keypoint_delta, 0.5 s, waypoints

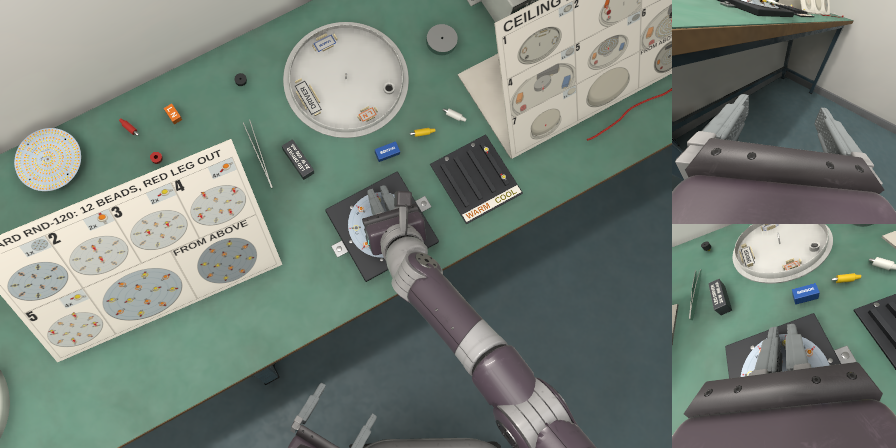R 71 1385 410, -23 60 76, 96 0 28, 12. L 10 1480 51, 50 26 83, 86 -2 -51, 94. Base. Camera 2218, 0 97 25, 100 0 0

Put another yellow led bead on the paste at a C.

R503493500490500498509500503 L500500500 B500500500
